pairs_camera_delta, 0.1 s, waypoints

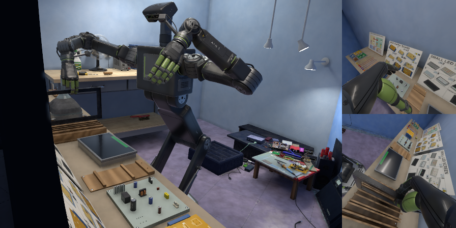R -487 -113 1286, -14 88 45, 46 46 -76, 0, tips 15 39 124, 24 52 125, 6 53 124, -10 42 57, -22 42 51. L -61 -134 876, -59 77 24, 1 -29 96, 96, tips 15 12 123, 21 -106 124, 4 -106 125, -13 -107 122, -28 -104 102. Base. Camera 513, 5 -96 -29

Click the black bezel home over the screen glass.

R: position x=+14 y=+1 z=-9 rotation rx=+0.5 ry=+4.4 rz=+1.2 thumb thumb_x=+2 thumb_y=+17 thumb_z=-6 index index_x=-2 index_y=-8 index_z=-3 middle middle_x=+0 middle_y=-6 middle_z=-3 ring ring_x=+0 ring_y=+1 ring_z=-1 little little_x=+1 little_y=-1 little_z=+0 | L: position x=+0 y=+1 z=+0 rotation rx=+0.0 ry=+0.4 rz=+0.2 | base forward=+0 left=-1 turn_left=+0.0
